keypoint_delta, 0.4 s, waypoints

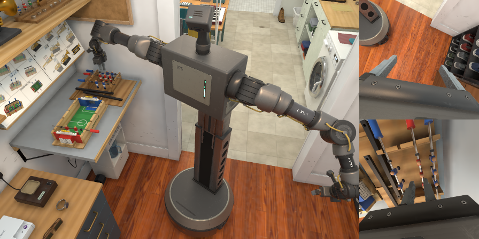R -569 996 1551, 0 100 0, 22 0 98, 22. L 717 1171 656, 12 90 42, 99 -9 -10, 110. Base. Camera 2074, -1 70 72, 100 2 0

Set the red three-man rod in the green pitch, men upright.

R501513509500501500501501500 L500500499 B500500500
